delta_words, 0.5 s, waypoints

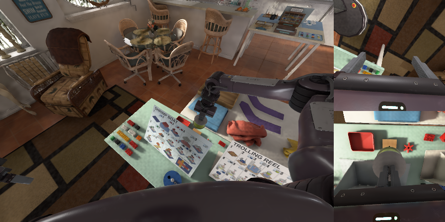R 209 613 418, 0 100 1, 86 1 -51, 5. L -573 496 77, 0 100 0, -98 0 20, 110. Base. Camera 855, -1 79 61, 100 1 0

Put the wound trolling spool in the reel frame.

R left 48 up 121 near 58 ccw 12 close 5 L away 1 tipaway 0 B500500500
